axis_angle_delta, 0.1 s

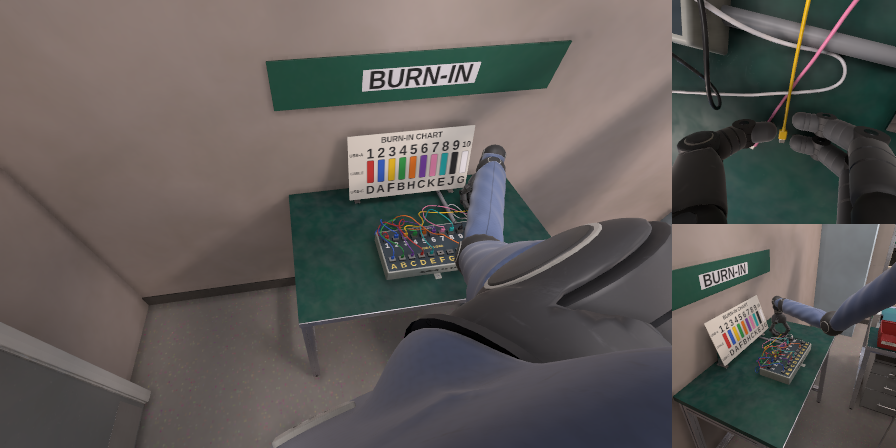R 496 -1008 7, -9 4 -100, 96 -28 -10, 16, tips 0 -20 158, 15 19 160, -15 18 161. Base. Head -35 50. Camera 118 -55 954, 52 -36 -77, -57 -82 0

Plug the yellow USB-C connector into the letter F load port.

position: 0.0 -0.1 -0.4; gripper: 1.6; thumb: 0.0 0.0 0.0; index: 0.0 0.0 0.0; middle: 0.0 0.0 0.0
base: 0.0 0.0 0.0
head: 0.1 -0.1
